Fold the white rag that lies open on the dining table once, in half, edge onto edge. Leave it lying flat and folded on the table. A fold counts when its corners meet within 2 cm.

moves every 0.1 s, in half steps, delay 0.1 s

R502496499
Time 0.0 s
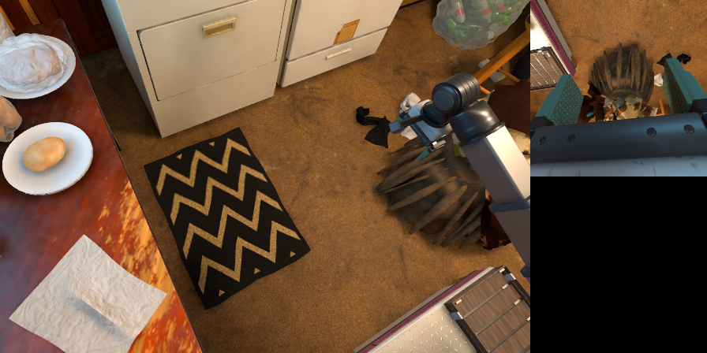C563 R616677368500600501451499587094e629633347

R490496490500492504500
R471496473502482508500
R449496453502470512500
R428496437503458517500
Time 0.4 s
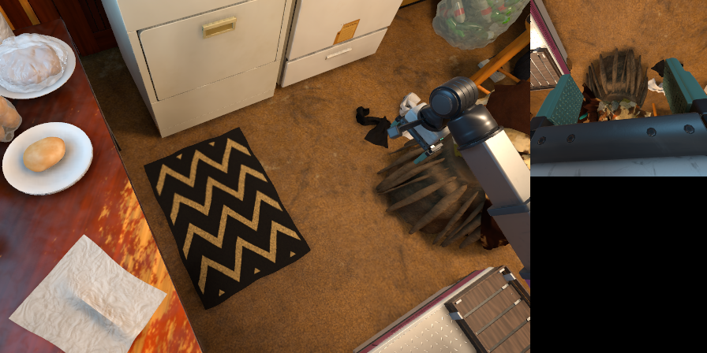C563 R611677364496600501443497582094e628633344

R416498428503450521500
R411498424501446522500
R409496423501446522500
R409496423502446524500
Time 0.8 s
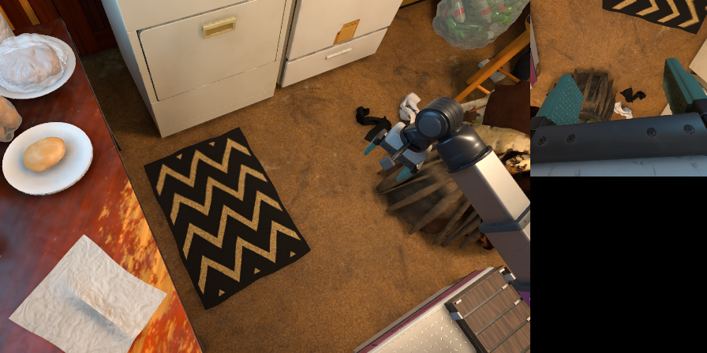C563 R593677349482598498418486556094e619634332

R409496423502446524500
R410496425504446523500
R410496425503446521500
R410496422501446522500
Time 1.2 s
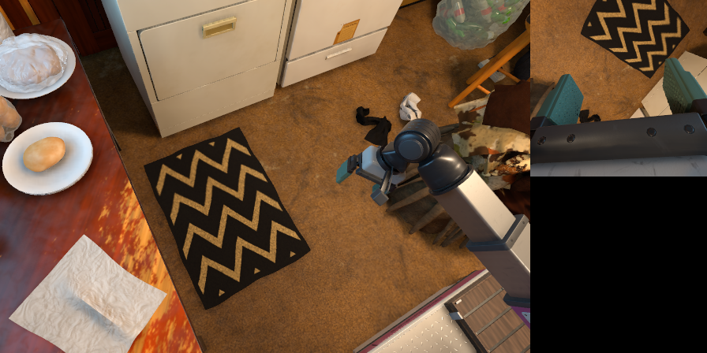C563 R573677332468594490407470519094e607636320

R409496423501446522500
R410496425502446524500
R410496425502446524500
R411496424501446522500
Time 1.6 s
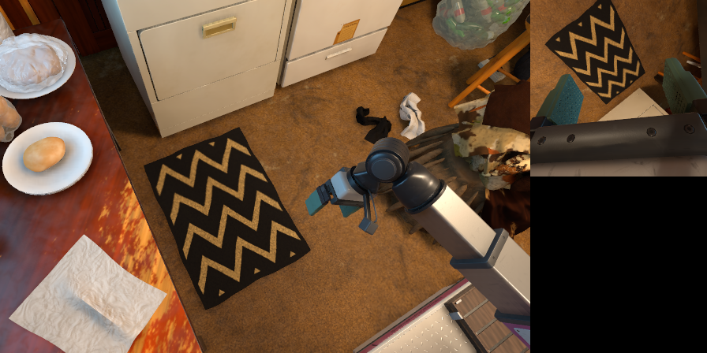C563 R553677315460589477413455481094e593638312

R410496425501446522500
R410496425501448522500
R411496426501448522500
R412496425501448522500
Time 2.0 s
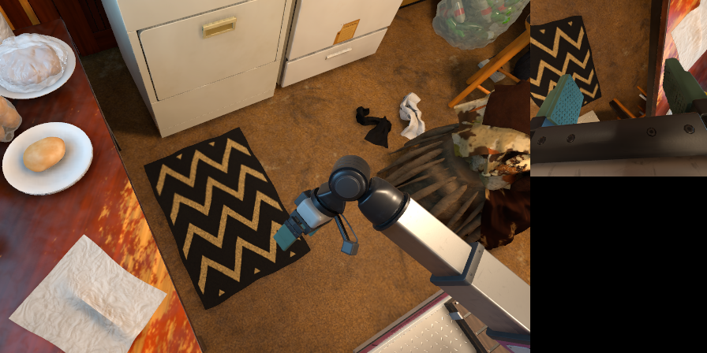C563 R533677299458582462435443450094e576641304

R413496427503448521500
R416494428503450521500
R430494441501458518500
R449496458501470513500
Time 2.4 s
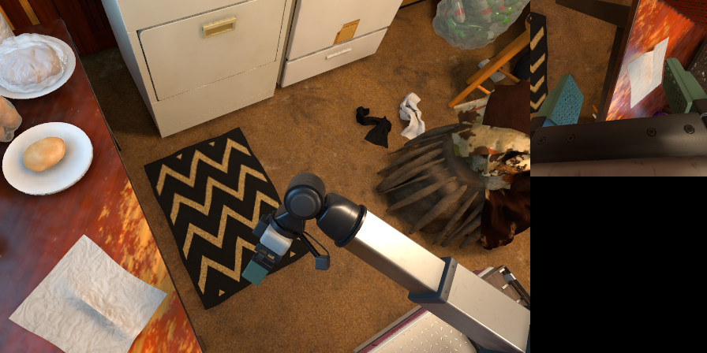C563 R514677283463577448468437429094e556643297

R472496474500482509500
R492496491
hold
hold
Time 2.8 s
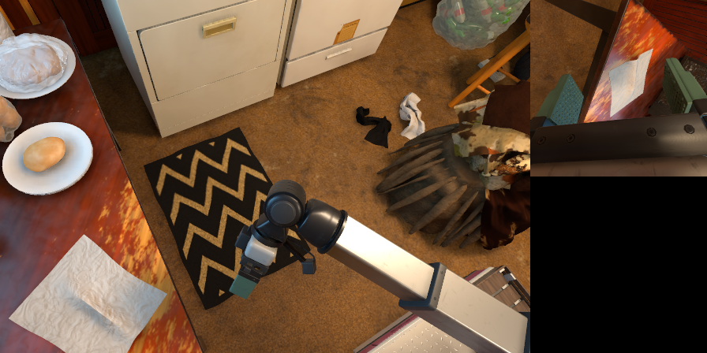C563 R509677278466575444479436426094e548643294

hold
hold
R503494501
R504492500
R504492500
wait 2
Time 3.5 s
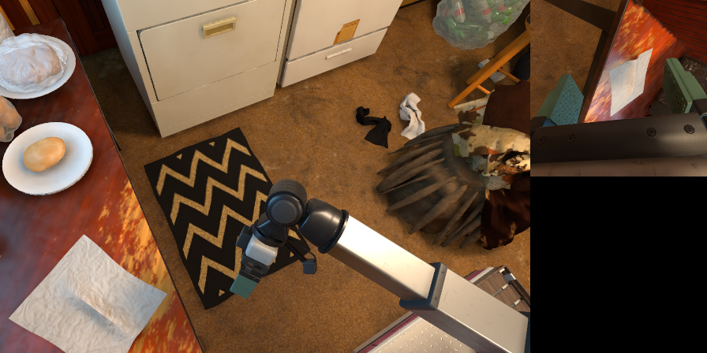C563 R509676278465575444479436426094e548643294

R477502499496500500500
R447510500493500499496
R415518500489502501500
R396522499486504503495
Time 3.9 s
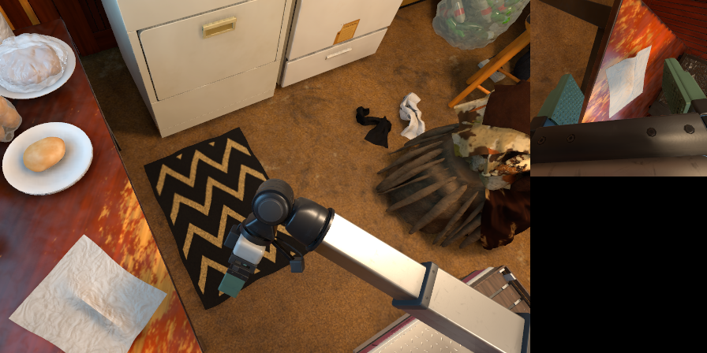C563 R501678279466573441478433429090e542645295

R384524498485504502500
R383524499485504502497
R383524499484504504500
R384526501484504504497
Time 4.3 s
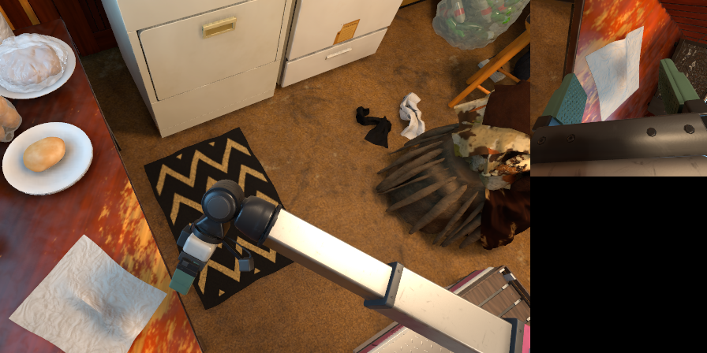C563 R475685278463566434478425438084e519653299

R384524501485506502500
R385526500485506502500
R384524498484504504500
R384524498484504504495
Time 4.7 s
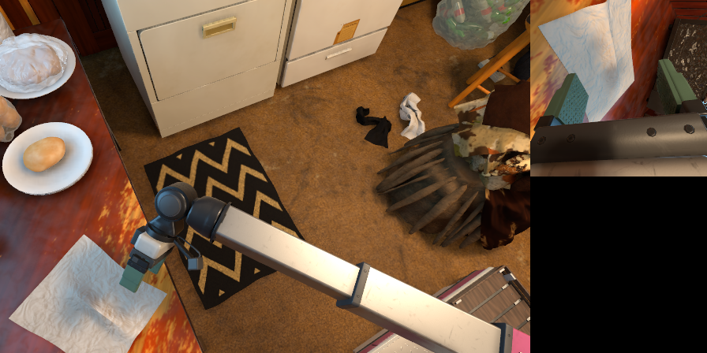C563 R450691278459557428477418448081e496663302

R384524498485504502500
R392522499485504502500
R413518501488504502500
R443510500492502502500
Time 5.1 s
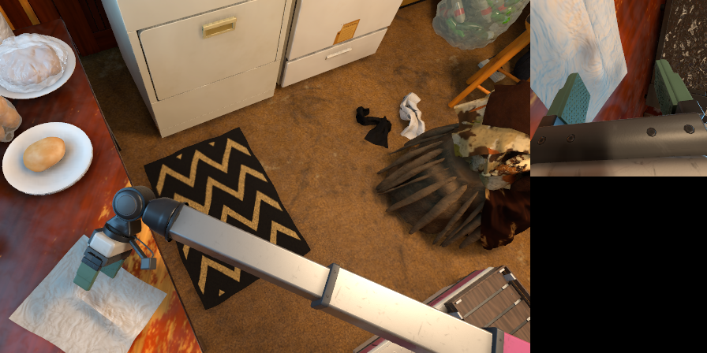C563 R425698278457548424477412458076e472672305

R472500500
hold
hold
hold
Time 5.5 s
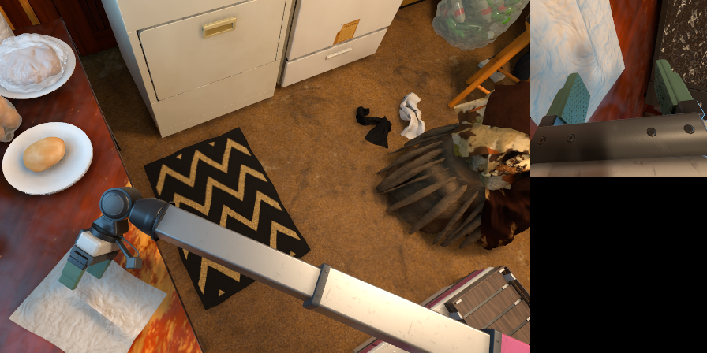C563 R419699278456546423477411461076e464676306

hold
hold
R503514501495500503500
R504532503491500505500
R502536503493500504500
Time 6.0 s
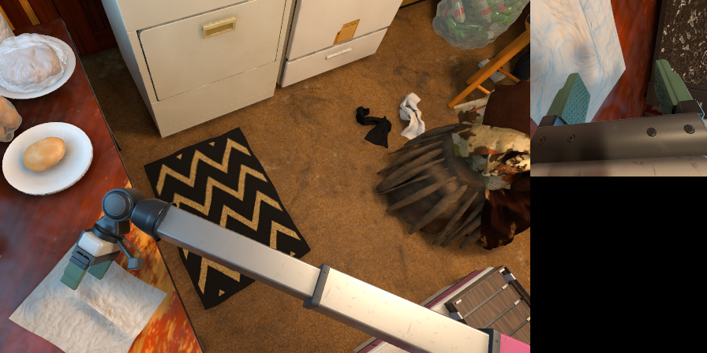C563 R419702278455543422478410463076e464678306

R503528501
R502522499
R502516499
R502508499
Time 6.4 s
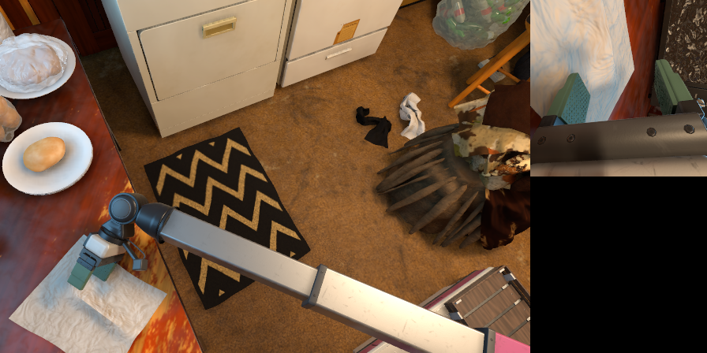C563 R419708278455541421479409465075e465686307

hold
hold
R506504522500512500500
R509504548500524500500
R513504568502532499500
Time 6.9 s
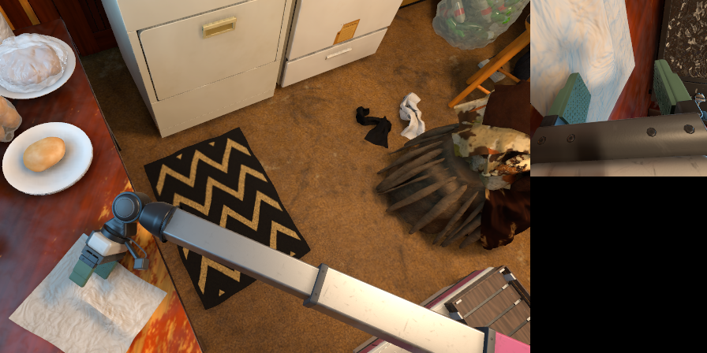C563 R420708281450540423478408467074e466687308

R515504576502536499500
R515504581502540499500
R515504581502540499500
R516504582502540499500
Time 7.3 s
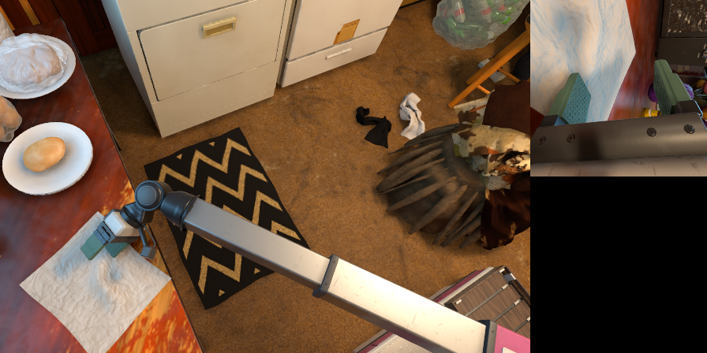C563 R422708297432540439470408474075e477687315

R514504582502540499500
R514504582503540498500
R515504581503538496500
R515504572501534497500
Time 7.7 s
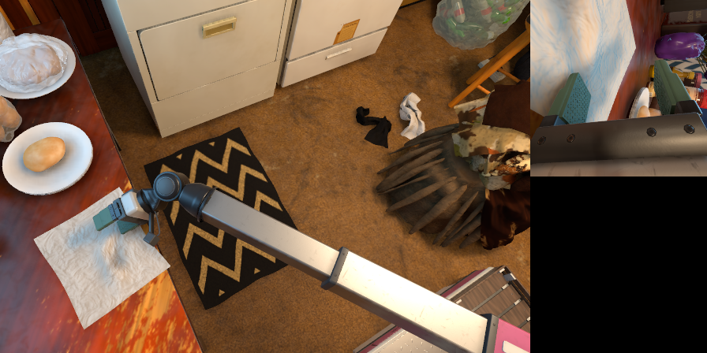C563 R424708314417540461464408483075e486687321

R512504558502528499500
R508502535502518499500
hold
hold
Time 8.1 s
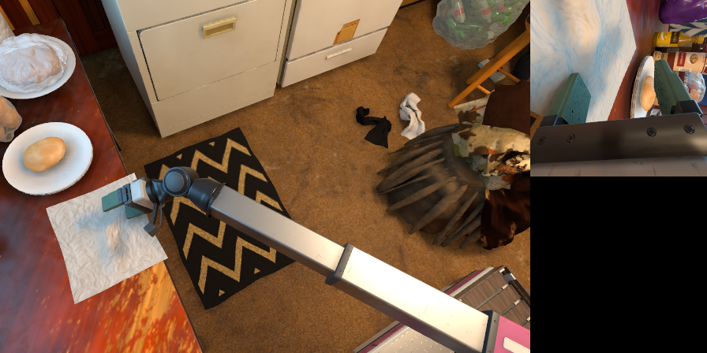C563 R426708323412540475461408489075e491687324

hold
R509504516
R517500527
R525486525502498499500
R535472510502496499494
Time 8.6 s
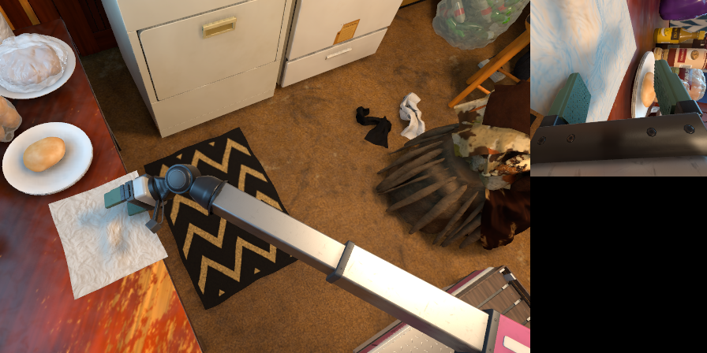C563 R427708326412540475461409489075e492687326

R566476483501490497500
R598490461502480495486
R610502450502476495500
R604508449503476496500
